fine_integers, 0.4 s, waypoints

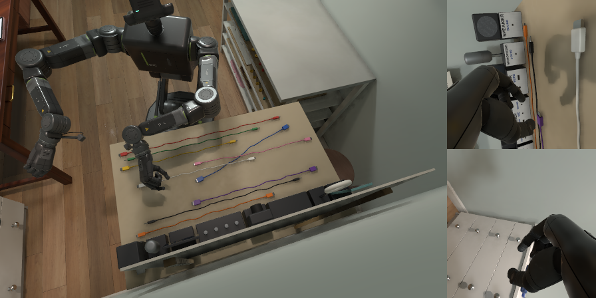R 703 -378 71, 24 -73 -64, 95 32 0, 17, tips 15 23 124, 15 68 125, 6 44 74, -10 40 67, -22 39 60. L 698 130 73, 15 75 -64, -98 19 0, 18, tips 15 -23 124, 15 -69 125, 6 -44 75, -10 -40 66, -22 -39 60. Base. Camera 964 341 997, -43 1 -90, -10 99 6
70343,-37802,7078,13703,19119,-6481,1742,1509,2338,12439,1519,6783,12531,601,4377,7374,-1019,3974,6651,-2166,3872,5975,69843,12967,7319,-15153,18252,7036,1790,1513,-2339,12439,1550,-6874,12527,596,-4383,7464,-1000,-3978,6617,-2151,-3874,5971,0,0,0

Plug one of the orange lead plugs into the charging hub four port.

69995,-37894,6673,13733,19072,-6566,796,1521,3425,12241,1626,5680,12339,602,4377,7274,-1019,4074,6451,-2104,3885,5926,69940,13075,6911,-15099,18255,7077,216,1617,-3944,12040,1758,-5362,12134,597,-4384,7165,-1000,-4077,6417,-2151,-3974,5771,-1,0,0
